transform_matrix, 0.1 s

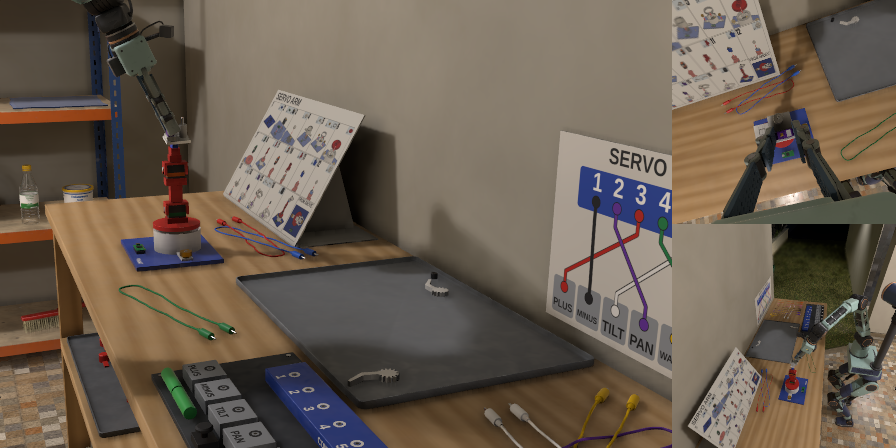R 491 338 289, 43 -2 -90, -4 -100 0, 29. Base. Camera 91 -1402 540, 39 88 -25, 91 -40 1
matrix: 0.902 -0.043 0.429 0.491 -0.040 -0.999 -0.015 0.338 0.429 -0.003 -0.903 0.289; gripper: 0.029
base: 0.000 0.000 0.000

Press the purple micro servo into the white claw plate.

matrix: 0.910 -0.042 0.413 0.492 -0.036 -0.999 -0.021 0.339 0.413 0.004 -0.911 0.276; gripper: 0.000
